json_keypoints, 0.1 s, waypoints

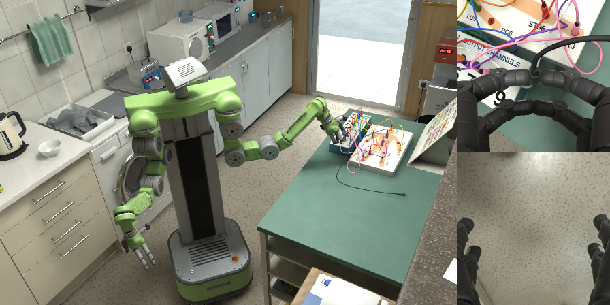R 396 -342 751, -2 3 -100, 87 48 0, 126, tips 18 -74 147, 18 74 147, -18 74 147, -18 -74 147. L 162 743 932, 4 55 -83, 88 -41 -23, 6, tips 18 12 130, 18 -11 131, -18 -6 130, -18 6 129. Base. Camera 1691 -176 2111, -80 17 -57, 27 96 -9
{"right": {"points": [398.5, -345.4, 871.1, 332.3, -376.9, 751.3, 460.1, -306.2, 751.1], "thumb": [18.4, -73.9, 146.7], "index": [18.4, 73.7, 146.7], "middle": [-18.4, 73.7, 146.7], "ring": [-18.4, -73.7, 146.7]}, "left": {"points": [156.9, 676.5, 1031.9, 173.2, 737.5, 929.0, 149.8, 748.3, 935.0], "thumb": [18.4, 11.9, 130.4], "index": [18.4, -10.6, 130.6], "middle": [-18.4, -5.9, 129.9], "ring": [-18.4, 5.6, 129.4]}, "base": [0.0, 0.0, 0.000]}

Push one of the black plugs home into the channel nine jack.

{"right": {"points": [399.0, -346.3, 870.5, 333.2, -378.8, 750.7, 460.0, -306.3, 750.4], "thumb": [18.4, -73.8, 146.7], "index": [18.4, 73.6, 146.7], "middle": [-18.4, 73.6, 146.7], "ring": [-18.4, -73.6, 146.7]}, "left": {"points": [109.5, 698.3, 1015.2, 124.4, 771.2, 920.5, 104.8, 774.9, 922.4], "thumb": [18.4, 5.4, 126.4], "index": [18.4, -0.1, 124.1], "middle": [-18.4, 2.6, 124.3], "ring": [-18.4, -2.4, 124.4]}, "base": [0.2, -0.1, 0.000]}
